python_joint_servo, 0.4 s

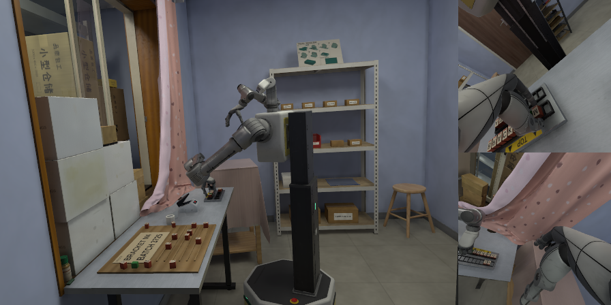R joints 87 90 -42 133 -84 93 -114, 407 -242 483, 0 0 -100, 100 0 0, 104, tips 9 -10 133, 25 112 135, 7 113 135, -11 113 131. L joints 48 26 -54 95 92 -94 -93, 502 26 42, 4 -12 -99, 93 36 0, 17, tips 15 -28 134, 16 -74 136, 7 -47 75, -11 -45 67. Torso joints 733. Base. Camera -474 1725 598, 43 -89 -14, -90 -42 -7
right.servo_j([1.526, 1.577, -0.728, 2.320, -1.474, 1.615, -1.984])
right.gripper.move(0.104)
right.move_thumb(0.009, -0.010, 0.133)
right.move_index(0.025, 0.112, 0.135)
right.move_middle(0.007, 0.113, 0.135)
right.move_ring(-0.011, 0.113, 0.131)
left.servo_j([0.833, 0.461, -0.937, 1.656, 1.605, -1.636, -1.622])
left.gripper.move(0.017)
left.move_thumb(0.015, -0.028, 0.134)
left.move_index(0.016, -0.074, 0.136)
left.move_middle(0.007, -0.047, 0.075)
left.move_ring(-0.011, -0.045, 0.067)
torso.move(0.733)
base.move(0.000, 0.000, 0.000)

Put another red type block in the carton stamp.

left.servo_j([0.850, 0.487, -0.910, 1.709, 1.641, -1.660, -1.577])
left.gripper.move(0.016)
left.move_middle(0.007, -0.046, 0.080)
left.move_ring(-0.010, -0.044, 0.071)
